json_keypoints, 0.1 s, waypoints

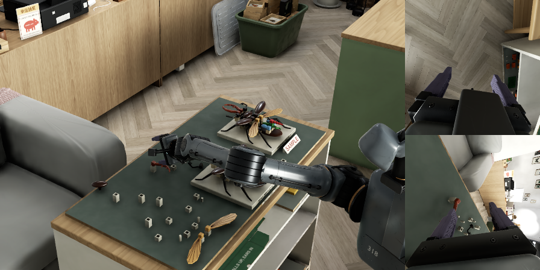R 315 -852 970, 0 -86 -52, 1 -52 86, 75. L 462 -36 707, 0 0 -100, 0 -100 0, 94. Base. Camera 1135 634 2110, -47 -70 -54, -84 55 2
{"right": {"points": [315.2, -749.2, 1032.4, 314.3, -827.5, 929.9, 315.0, -876.4, 1010.9]}, "left": {"points": [462.0, -36.0, 826.8, 462.1, -93.0, 706.8, 462.1, 21.0, 706.8]}, "base": [0.0, 0.0, 0.000]}

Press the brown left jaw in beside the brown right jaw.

{"right": {"points": [308.1, -772.6, 1046.5, 306.1, -815.9, 921.2, 317.7, -896.3, 999.6]}, "left": {"points": [461.3, -36.6, 826.9, 461.3, -93.6, 706.9, 461.3, 20.4, 706.9]}, "base": [0.8, -0.4, 0.000]}
